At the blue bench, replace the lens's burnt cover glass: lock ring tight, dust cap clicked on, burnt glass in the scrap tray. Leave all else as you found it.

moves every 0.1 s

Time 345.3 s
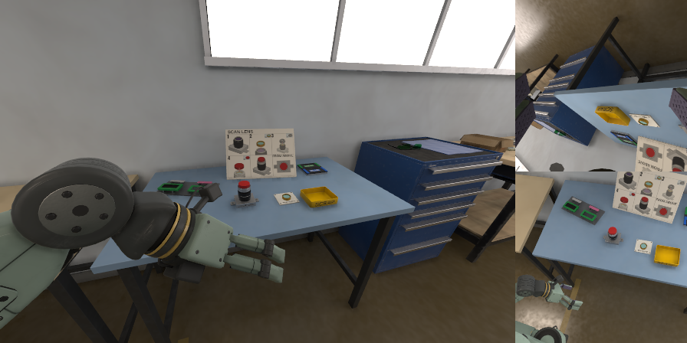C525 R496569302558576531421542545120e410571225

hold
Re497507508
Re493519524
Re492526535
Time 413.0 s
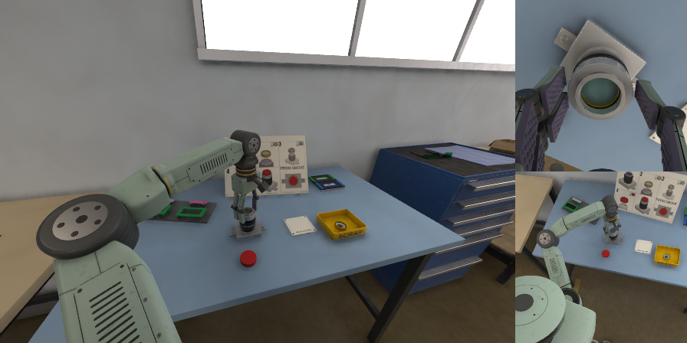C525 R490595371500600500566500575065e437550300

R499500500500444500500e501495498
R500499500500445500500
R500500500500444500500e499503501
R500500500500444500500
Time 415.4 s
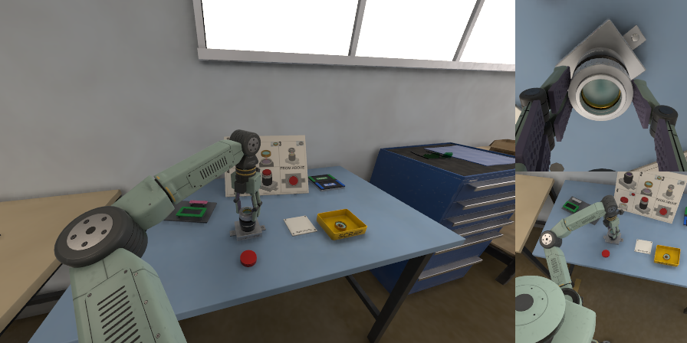C525 R490595371500600500415500553056e435559303

R500500500500557500500
R501500500500555500500e500502501
R501500500500556500500e501496499
R501500500500556500500
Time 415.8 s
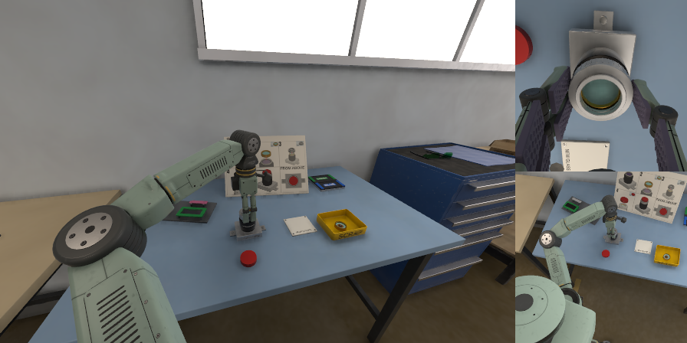C525 R490595371500600500482500598056e435558303

R501500500500557500500e500499500
R501500500500555500500e500497499
R501500500500555500500
R501500500500556500500e500501500
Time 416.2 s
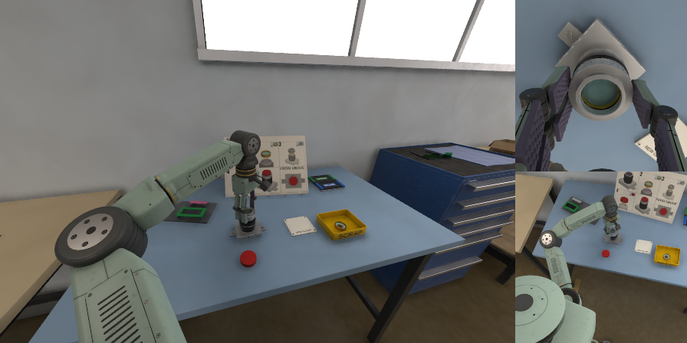C525 R490596371500600500561500579056e435559303

R501500500500556500500e500497498
R500500500500556500500
R500500500500555500500e500498499
R500500500500556500500e500497499
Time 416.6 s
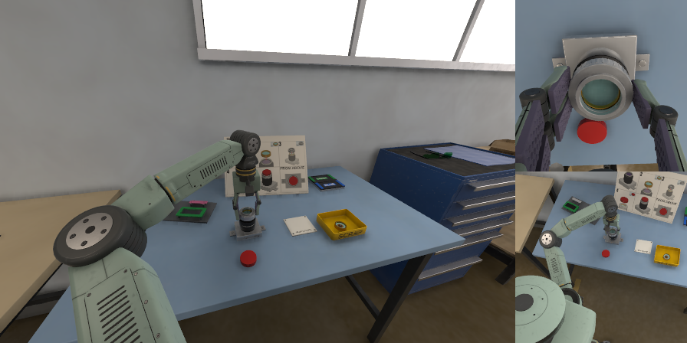C525 R490596371500600500600500509056e435558303

R500500500500557500500
R500500500500553500500
R500500500500533500500
R500500500500512500500
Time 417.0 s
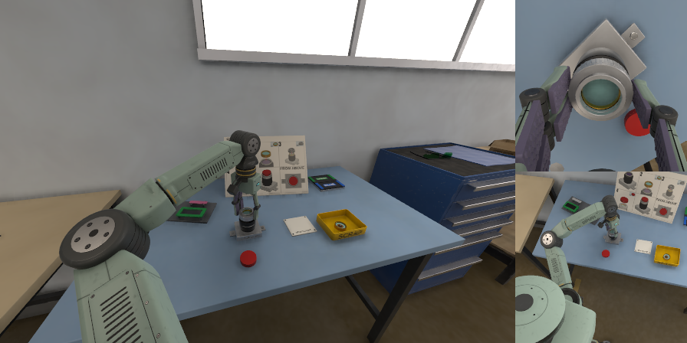C525 R490596371500600500587500450056e435561304

hold
hold
R500500500500501500510
R500500500500497500509
R500500500500478500500
